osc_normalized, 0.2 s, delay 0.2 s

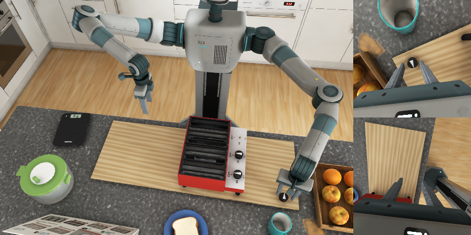R 465 -271 1162, 0 0 -100, -100 0 0, 65. L 728 399 968, 0 0 -100, -26 -96 0, 52. Base. Camera 1288 76 2193, -59 -15 -79, -18 98 -5

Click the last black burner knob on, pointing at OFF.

[0.000, 0.000, 0.000, 0.000, 0.000, 0.000, -0.01, 0.000, 0.000, 0.000, 0.000, 0.000, 0.000, 0.18, 0.000, 0.000, 0.000]
